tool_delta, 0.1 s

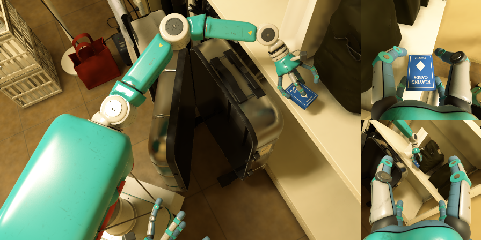R -80 751 98, 62 7 78, 78 5 -62, 126, tips 0 -73 123, 72 0 123, 0 72 123, -72 0 123. L 307 875 530, 55 58 -61, -25 -58 -77, 83, tips 0 44 123, 44 0 123, 0 -52 123, -51 0 123. Camera 1724, -10 89 44, 99 11 0

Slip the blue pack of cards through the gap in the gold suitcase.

R500500500 L501500500500500500485t500500500i500500500m500536493r536500493
